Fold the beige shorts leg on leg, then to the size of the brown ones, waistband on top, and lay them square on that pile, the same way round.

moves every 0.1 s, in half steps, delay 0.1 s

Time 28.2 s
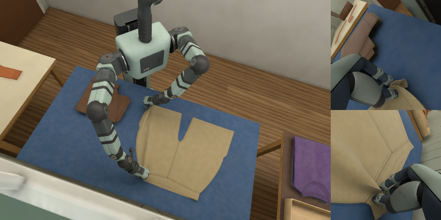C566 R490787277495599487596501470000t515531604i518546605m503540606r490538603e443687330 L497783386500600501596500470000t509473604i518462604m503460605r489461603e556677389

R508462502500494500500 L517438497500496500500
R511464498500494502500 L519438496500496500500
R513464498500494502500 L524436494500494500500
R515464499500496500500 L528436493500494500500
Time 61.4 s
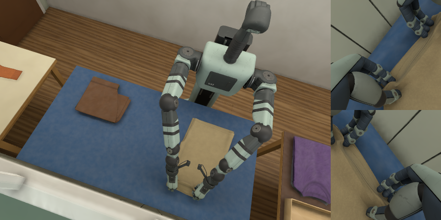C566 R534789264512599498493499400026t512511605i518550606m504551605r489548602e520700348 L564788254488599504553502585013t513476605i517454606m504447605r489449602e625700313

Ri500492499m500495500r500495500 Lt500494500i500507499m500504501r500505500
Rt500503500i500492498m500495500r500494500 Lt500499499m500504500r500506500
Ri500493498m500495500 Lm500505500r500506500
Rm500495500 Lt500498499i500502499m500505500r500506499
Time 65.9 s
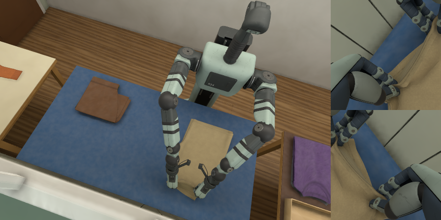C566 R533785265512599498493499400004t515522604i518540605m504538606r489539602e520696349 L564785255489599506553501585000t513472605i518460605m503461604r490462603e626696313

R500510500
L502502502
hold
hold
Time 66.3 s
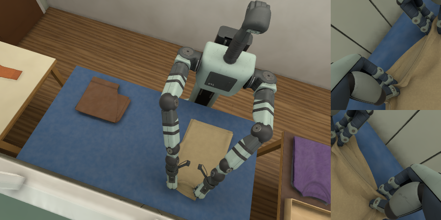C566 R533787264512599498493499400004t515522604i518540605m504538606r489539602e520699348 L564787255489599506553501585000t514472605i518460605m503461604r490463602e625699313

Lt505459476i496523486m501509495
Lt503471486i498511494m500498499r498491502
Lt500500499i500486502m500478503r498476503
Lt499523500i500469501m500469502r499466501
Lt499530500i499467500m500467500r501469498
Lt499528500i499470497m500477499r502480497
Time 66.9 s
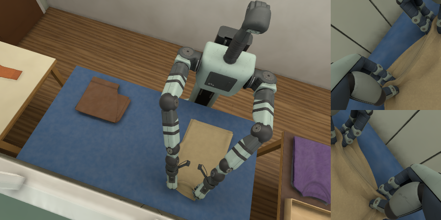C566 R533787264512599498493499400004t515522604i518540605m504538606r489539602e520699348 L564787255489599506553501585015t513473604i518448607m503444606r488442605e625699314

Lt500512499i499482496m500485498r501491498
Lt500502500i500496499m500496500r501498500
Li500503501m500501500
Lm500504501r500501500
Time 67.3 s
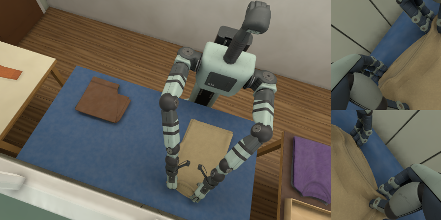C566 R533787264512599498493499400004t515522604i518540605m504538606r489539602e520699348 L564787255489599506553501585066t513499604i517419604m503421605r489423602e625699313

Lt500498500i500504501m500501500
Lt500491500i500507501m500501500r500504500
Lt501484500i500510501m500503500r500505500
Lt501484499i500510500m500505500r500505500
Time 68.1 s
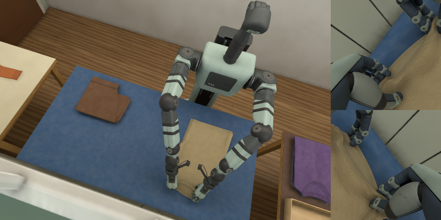C566 R533787264512599498493499400004t515522604i518540605m504538606r489539602e520699348 L564787255489599506553501585037t513481604i517435605m503429605r490431602e625699313

Lt499514501i500490500m500495500r500492500
Lt500511500i500491500m500493500r500492500
hold
Ri496476485
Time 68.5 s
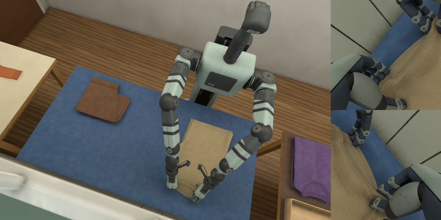C566 R533787264512599498493499400004t515522604i518540605m504538606r489539602e520699348 L564787255489599506553501585054t512494605i517427605m503427605r490427602e625699313

Lr500499500
hold
L500494502
L498488500
L494480499
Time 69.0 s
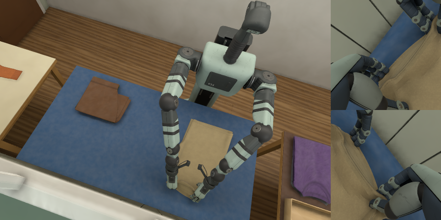C566 R533787264512599498493499400004t515522604i518540605m504538606r489539602e520699348 L564787255489599506553501585060t513497604i517425606m503425605r490424602e625699314

L494476499
L494478499
L494480499
L496486499
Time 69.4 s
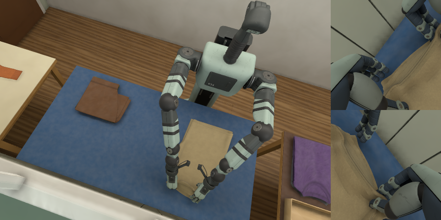C566 R533787264512599498493499400004t515522604i518540605m504538606r489539602e520699348 L563783254489599506553501585060t513497604i517425606m503425605r490424602e625697314

L500492502
hold
hold
hold
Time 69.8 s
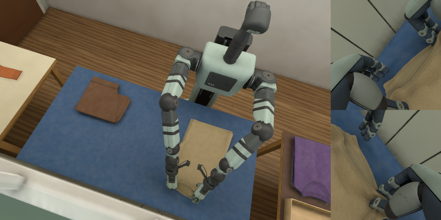C566 R533787264512599498493499400004t515522604i518540605m504538606r489539602e520699348 L562781254489599506553501585060t513497604i517425606m503425605r490424602e624696314

L497504504
L493514507
L490522508
L491526506502500498500
L493528507
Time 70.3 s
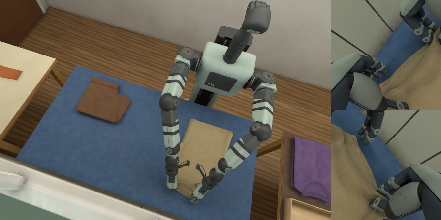C566 R533787264512599498493499400004t515522604i518540605m504538606r489539602e520699348 L561784254489599506553501585060t513497604i517425606m503425605r490424602e623698314

L497528506
L499524504
L501518504
hold
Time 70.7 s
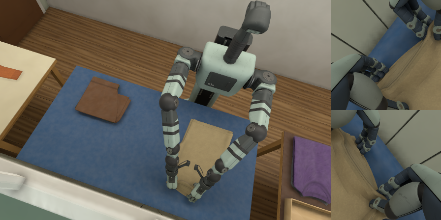C566 R533787264512599498493499400004t515522604i518540605m504538606r489539602e520699348 L559789254489599506553500585061t513498604i517425606m503425605r490424602e621703315

hold
L503514505t500498501m500499501
Lt500497501
L503512507m500498501r500499500
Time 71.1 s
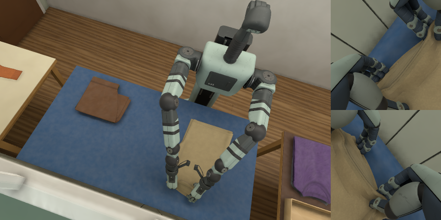C566 R533787265512599498493499400004t515522604i518540605m504538606r489539602e520699348 L559789254490599507553500585061t513499605i517425606m503425605r490424602e620703315

L503512507t500496500
hold
L503510505m500498500
hold
L501510504m500498500
hold
Lt500496501
Li500499500
Lt500494500i500503500m500504500r500504500
Lt500496500i500504500m500505500r500505500
hold
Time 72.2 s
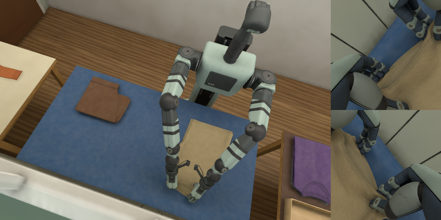C566 R533787265512599498493499400004t515522604i518540605m504538606r489539602e520699348 L559789255490599507553500585060t512497605i517426606m503425605r490425602e620703315

Lt500495500i500504500m500505500r500505500
Li500504500m500505500r500505500
L503510505t500494500i500504500m500505500r500505500
Li500505500m500505501r500505500
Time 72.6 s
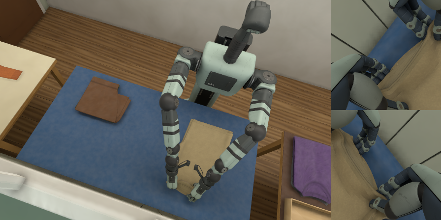C566 R533787265512599498493499400004t515522604i518540605m504538606r489539602e520699348 L559789255490599507553499585054t512497604i517430606m503431605r490431602e620703315

Lt500493501i500505500m500504501r500505500
Li500505500m500505501r500505500
L503512505i500505500m500505500r500505500
Lt500495500i500506500m500505500r500505500
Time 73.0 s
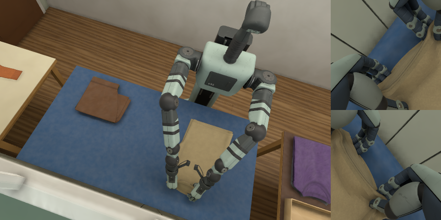C566 R533787265512599498493499400004t515522604i518540605m504538606r489539602e520699348 L559789255490599507553500585049t512496605i517435606m504436605r490436602e620703315

Lt500496500i500506500m500505500r500505500
R500500500 Lt500495500i500506500m500505500r500505500
L501510504i500507500m500505500r500505500
Lt500494500i500507500m500505500r500505500
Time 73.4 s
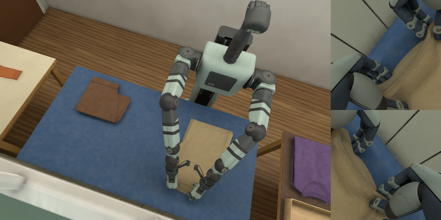C566 R533787264512599498493499400004t515522604i518540605m504538606r489539602e520699348 L559789255490599507553499585043t512496604i517442606m504441605r490442602e620703315

Li500507499m500505500r500506500
L503510505t500493500i500507499m500505500r500506500
Li500507499m500504500r500506500
Lt500492500m500504500r500506500
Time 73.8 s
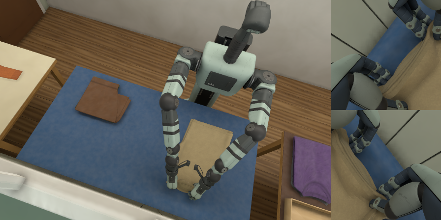C566 R533787264512599498493499400004t515522604i518540605m504538606r489539602e520699348 L559789255490599507553499585035t512496604i517449605m504448605r490449603e620703315

Li500505500m500504500r500506500
Lt500497500i500505500m500504500r500506500
Li500505500m500504500r500506499
Li500506499m500504500r500506499
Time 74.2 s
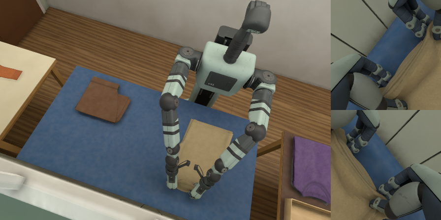C566 R533787264512599498493499400004t515522604i518540605m504538606r489539602e520699348 L559789255490599507553499585030t512495604i517454606m504452605r490455603e620703315

Li500506498m500504500r500506499
L503512505i500506498m500504500r500504500
Lm500504500
L503510505m500504500
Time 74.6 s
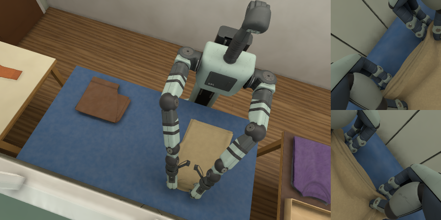C566 R533787264512599498493499400004t515522604i518540605m504538606r489539602e520699348 L559789255490599507553499585025t512495604i517459605m504457605r490461602e620703315

Lm500504500
hold
Lt501474497i499506497m500503498
Lt503459490i498515492m501507495
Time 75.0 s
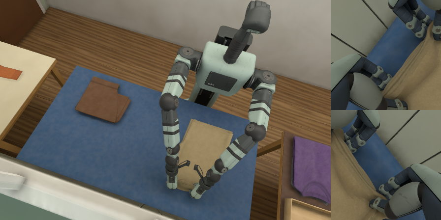C566 R533787264512599498493499400004t515522604i518540605m504538606r489539602e520699348 L559789255490599507553499585022t512495604i517460604m504461605r490462602e620703315

Lt505450482i498520488m501510493
Lt504458482i498519489m502510495
L504510501500500500500t504462482i497519488
hold
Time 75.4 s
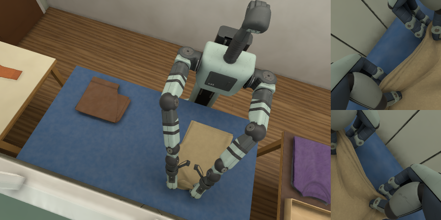C566 R533787264512599498493499400004t515522604i518540605m504538606r489539602e520699348 L559789255490599507553499585003t513479603i517465603m503464603r490462602e620703315

Lt504460481m502509495
hold
Lt504459480
hold
R502494502 L504504503
R501482504 L505492505
R501470506 L505476507
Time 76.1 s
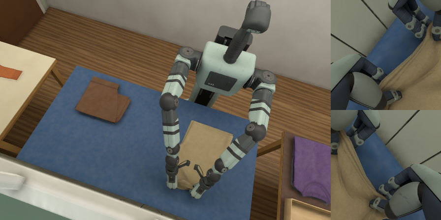C566 R533787265512599498493499400004t515522604i518540605m504538606r489539602e520699348 L559789255490599507553499585002t514479604i517464603m503464604r490462602e620703315

R502462511 L506460511498500502500
R506456513 L505452515
R505454515 L505450515
R505454517 L505450515
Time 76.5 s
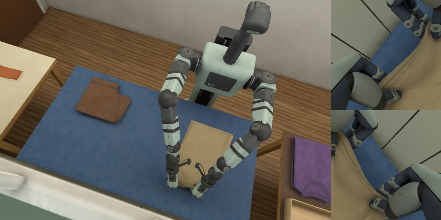C566 R534780266512599498493499400004t515522604i518540605m504538606r489539602e519691350 L560782257489599507553500585002t514478604i517464603m503464604r490462602e623695315

R505454517 L505450517498500500500
R504456519 L506454520
R504458519 L508456520
R504464519 L506462520
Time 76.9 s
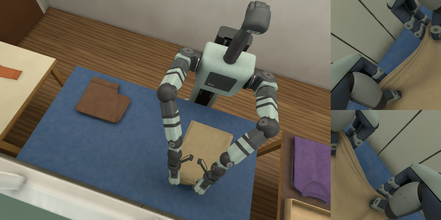C566 R535770269512599498493499400004t515522604i518540605m504538606r489539602e517683353 L561772260489599506553501585002t514478604i517464603m503464604r490462602e626685315

R505468517e490484510 L505468515
R504478513e490492508 L504478511
Re498500502 L503488507
hold
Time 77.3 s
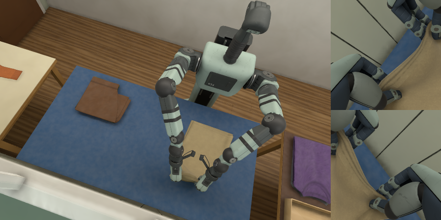C566 R536764272512599498493499400004t515522604i518540605m504538606r489539602e515678355 L562766263489599506553501585002t514478604i517464603m503464604r490462602e629679317

hold
hold
hold
R502490511 L504488511498502502500
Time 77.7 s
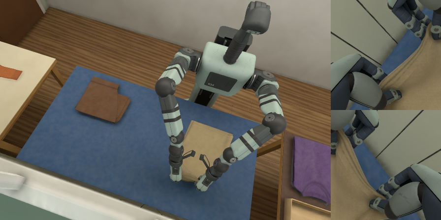C566 R536764272512599498493499400004t515522604i518540605m504538606r489539602e515677356 L562765263489599506553501585002t514478604i517464603m503464604r490462602e629679317

R505480517 L507476518
R508472522 L508466524
R509470526 L511466527
R508470530498500500500 L513466529
